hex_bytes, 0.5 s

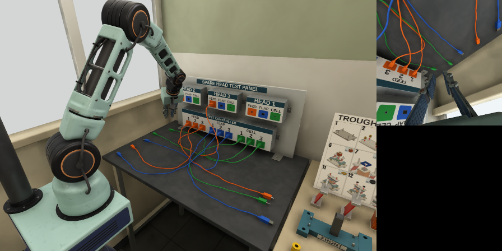R -113 391 1014, -19 82 54, -94 0 -34, 25. Base. Camera 570, -1 41 91, 100 3 0

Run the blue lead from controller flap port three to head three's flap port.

7F6B0FB2556D7FE455D19800800800
